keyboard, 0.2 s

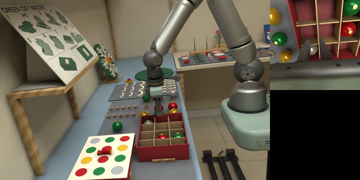R 38 439 879, 0 100 0, -10 0 -100, 21. Base. Camera 551, -5 35 94, 99 14 0

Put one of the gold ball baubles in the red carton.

> a21 w40
